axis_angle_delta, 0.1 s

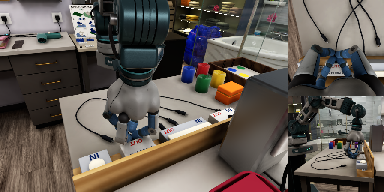R 606 232 57, -10 -9 -99, 4 99 -10, 13, tips 0 -17 154, 10 0 150, 0 14 154, -14 0 154. Base. Camera 908 334 360, -83 -20 -53, -26 96 5

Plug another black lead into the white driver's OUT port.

position: 0.7 0.7 -0.2; rotation: 0.41 -0.90 0.17 0.8; gripper: 0.6; thumb: 0.0 0.5 -0.3; index: -0.5 0.0 -0.3; middle: 0.0 -1.2 -0.8; ring: 1.3 0.0 -0.8
base: 0.0 0.0 0.0
